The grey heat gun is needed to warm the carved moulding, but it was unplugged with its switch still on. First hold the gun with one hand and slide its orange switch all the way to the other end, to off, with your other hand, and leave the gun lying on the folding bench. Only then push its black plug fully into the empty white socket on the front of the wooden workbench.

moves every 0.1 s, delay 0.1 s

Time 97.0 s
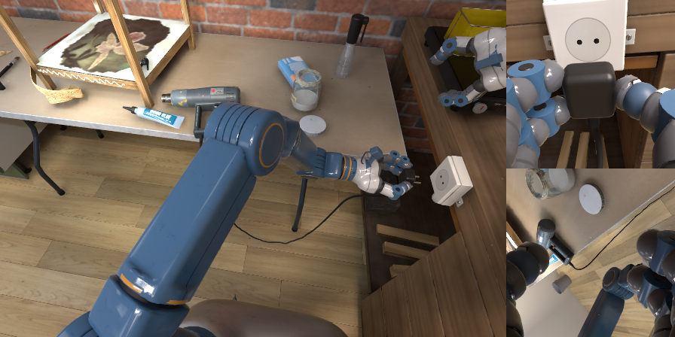C553 R601584375456576549533564430058t500459616i515540617m484540618e610561275 L590635347599505484484502401029t500526614i515474617m484474617e498575322

hold
hold
hold
hold
L506498499
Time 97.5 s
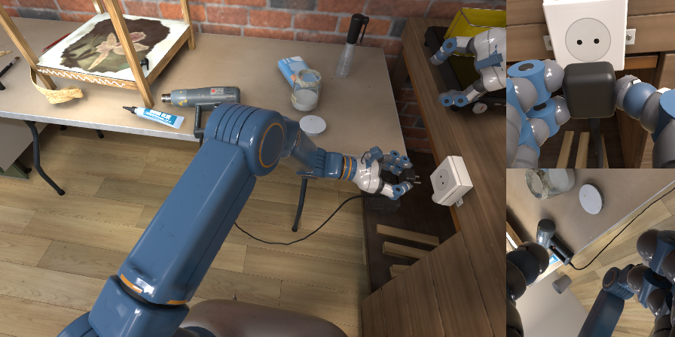C553 R601584375456576549533564430058t500459616i515540617m484540618e610561275 L590635347599505484484502401029t500526614i515474617m484474617e498575322

L513497498
L520496497501500500500
L523495497
L518497498
L511499498e509504496
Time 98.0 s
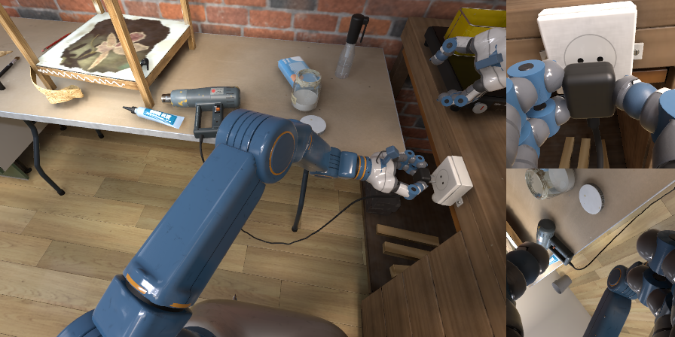C553 R601584375456576549533564430058t500459616i515540617m484540618e610561275 L599633347599505484484503401029t500526614i515474617m484474617e502577320

L508499498e507502496
L508499498e505502497
L507499498
L507500498
hold
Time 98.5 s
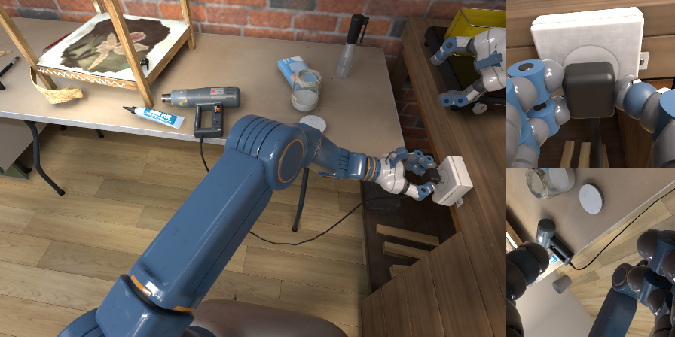C553 R601584375456576549533564430058t500459616i515540617m484540618e610561275 L603633346599505484484503401029t500526614i515474617m485474617e505578318

L504500499
hold
hold
L508500498
L512500497
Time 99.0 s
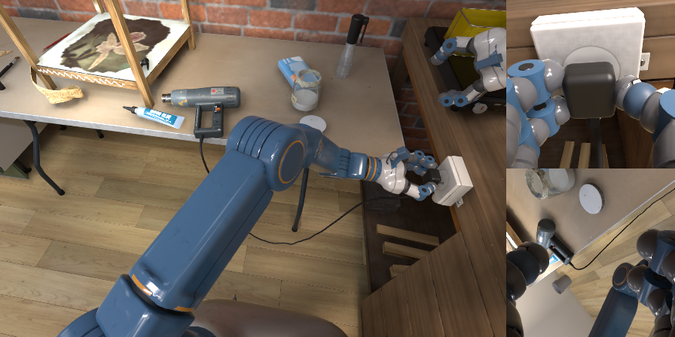C553 R601584375457576549533564430058t500459616i515540617m484540618e610561275 L604633346599505484484503401029t500526614i515474617m485474617e506579318

L513500497
L514500497
L518500496t500477485i500522488m500522488
L520500496
L517500496
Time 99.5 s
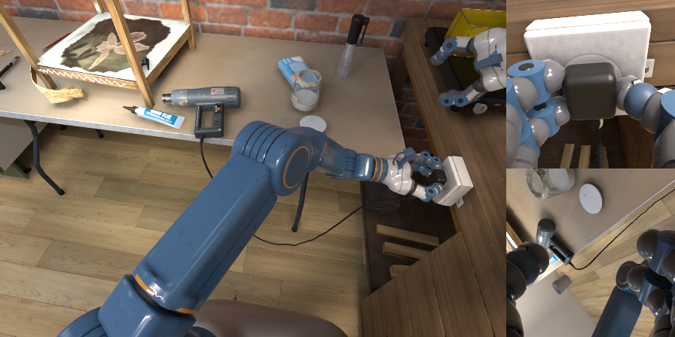C553 R602584375457576549533564430058t500459616i515540617m484540618e611561275 L608633345599505484484503401029t500526614i515474616m485475616e508581317

L515500496
L510500497
L504500498
L500500499
L497500499
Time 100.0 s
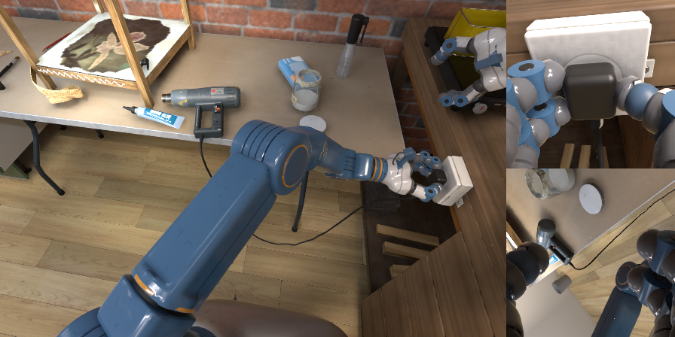C553 R601584375456576549533564430058t500459616i515540617m484540618e610561275 L607633345599505484484503401029t500526614i515474616m485475616e507580317

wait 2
Lt500482490i500517492m500517492
Lt500493498i500506498m500506498
L495501500t500501500i500500499m500500499
L489501501t500501500i500499500m500499500
L480501503500500500500t500502499i500499499m500499499
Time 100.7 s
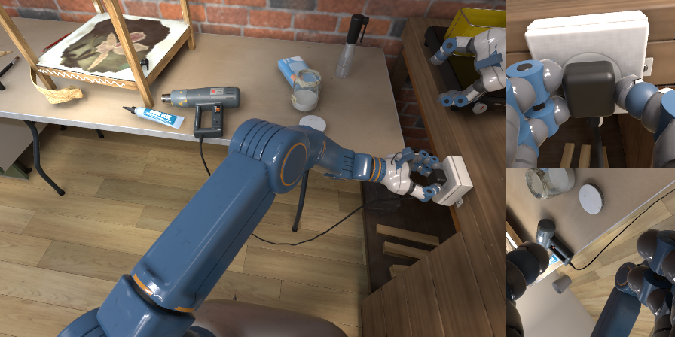C553 R601584375456576549533564430058t500459616i515540617m484540618e610561275 L605633345599505484484503401033t500527615i515472617m485473617e506580318

L473500504t500502499i500499499m500499499e487489505
L469499505t500507500i500494500m500493500e485487505
L466499506t500513502i500488501m500487501e482488507
L469500505e484491506
L476500504
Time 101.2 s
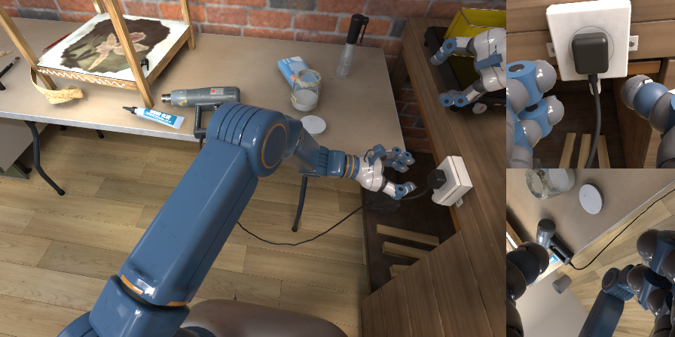C553 R601584375456576549533564430058t500459616i515540617m484540618e610561275 L589634348599505485485503401047t500535615i515466617m485466617e499574321

L488500502
Lt500502500
hold
L500499499t500501500
L500499499
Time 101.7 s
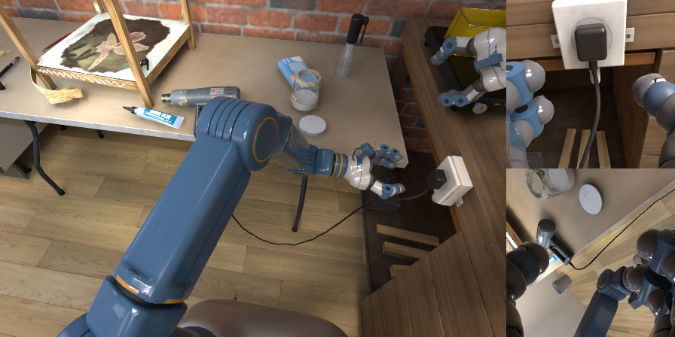C553 R601584375456576549533564430058t500459616i515540617m484540618e610561275 L585634349599505485484503401059t500541616i515460617m485460618e495572322

hold
hold
hold
hold
hold
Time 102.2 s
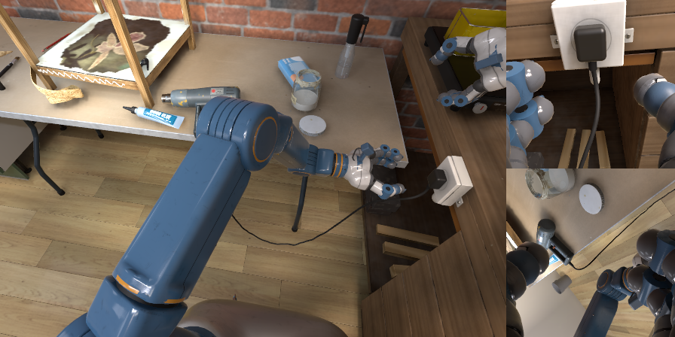C553 R601584375456576549533564430058t500459616i515540617m484540618e610561275 L585634349599505484484503401059t500542616i515460617m485460618e495572322

done
